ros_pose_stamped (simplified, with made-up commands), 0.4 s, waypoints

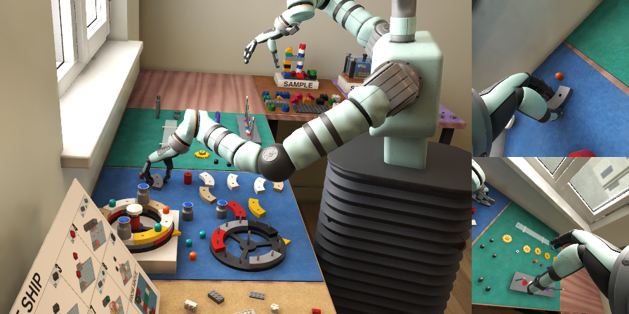R 447 -108 1056, 0 0 -100, 100 0 0, 81, tips 13 -10 103, 18 89 104, 3 90 105. L 643 235 766, 0 0 -100, -89 -46 0, 25, tips 13 -21 104, 18 -58 105, 4 -58 105. Base. Camera 162 1348 1428, 21 -88 -43, -96 -26 8
right_pose: {position: {x: 0.4469, y: -0.1080, z: 1.0560}, orientation: {x: -0.707, y: -0.707, z: 0.001, w: 0.000}}
right_gripper: {position: 0.0806}
right_thumb: {thumb_x: 0.0126, thumb_y: -0.0103, thumb_z: 0.1033}
right_index: {index_x: 0.0178, index_y: 0.0890, index_z: 0.1043}
right_middle: {middle_x: 0.0034, middle_y: 0.0896, middle_z: 0.1053}
left_pose: {position: {x: 0.6429, y: 0.2346, z: 0.7661}, orientation: {x: -0.854, y: 0.520, z: 0.000, w: 0.001}}
left_gripper: {position: 0.0252}
left_thumb: {thumb_x: 0.0125, thumb_y: -0.0206, thumb_z: 0.1042}
left_index: {index_x: 0.0176, index_y: -0.0584, index_z: 0.1049}
left_middle: {middle_x: 0.0036, middle_y: -0.0584, middle_z: 0.1048}
base: {forward: 0.0000, left: 0.0000, turn_left: 0.000}

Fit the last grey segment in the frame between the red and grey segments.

right_pose: {position: {x: 0.4469, y: -0.1082, z: 1.0554}, orientation: {x: -0.707, y: -0.707, z: 0.001, w: 0.001}}
left_pose: {position: {x: 0.6433, y: 0.2351, z: 0.7656}, orientation: {x: -0.855, y: 0.519, z: 0.000, w: 0.001}}
left_gripper: {position: 0.0095}
left_thumb: {thumb_x: 0.0130, thumb_y: -0.0259, thumb_z: 0.1034}
left_index: {index_x: 0.0176, index_y: -0.0550, index_z: 0.1049}
left_middle: {middle_x: 0.0031, middle_y: -0.0562, middle_z: 0.1046}
